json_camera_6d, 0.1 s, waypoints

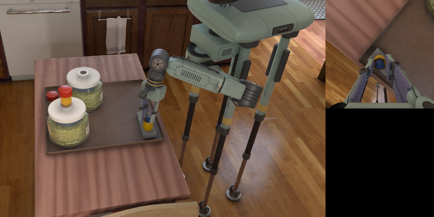R -58 31 1473, -18 84 51, -82 -42 39, 29. Base. Camera 1060, 9 -77 -64
{"arm": {"position": [-0.058, 0.031, 1.473], "rotation": [-0.539, 0.348, -0.767, -0.822, -0.415, 0.389], "gripper": 0.029}, "base": [0.000, 0.000, 0.000]}

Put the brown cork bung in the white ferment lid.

{"arm": {"position": [-0.058, 0.031, 1.472], "rotation": [-0.547, 0.344, -0.764, -0.817, -0.420, 0.395], "gripper": 0.035}, "base": [0.000, 0.000, 0.000]}
